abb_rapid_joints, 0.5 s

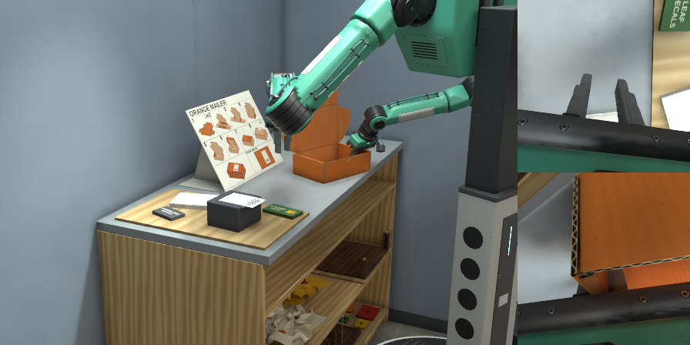R joints 23 26 -64 90 5 -62 64, 545 -120 24, 51 1 -86, -1 100 0, 9. L joints 14 48 -35 114 47 -94 45, 444 310 166, -1 0 -100, -7 100 0, 30. Torso joints 929. Base. Camera -1118 1672 730, 74 -60 -30, -63 -78 0
T_ROB_R: MoveAbsJ [23.2,26.4,-64.3,89.7,4.6,-62.1,64.5], vmax, fine, tool0;
T_ROB_R: g_MoveTo 9.2;
T_ROB_L: MoveAbsJ [13.7,47.8,-34.7,113.9,46.8,-94.2,44.8], vmax, fine, tool0;
T_ROB_L: g_MoveTo 30.2;
Set_torso [928.7];
Set_base [0.0,0.0,0.0];

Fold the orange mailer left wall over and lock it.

T_ROB_R: MoveAbsJ [24.2,24.8,-64.1,87.7,5.1,-62.0,63.7], vmax, fine, tool0;
T_ROB_R: g_MoveTo 30.3;
T_ROB_L: MoveAbsJ [12.6,51.6,-28.2,103.9,51.1,-89.2,44.1], vmax, fine, tool0;
T_ROB_L: g_MoveTo 99.7;
Set_base [0.1,-0.2,0.0];
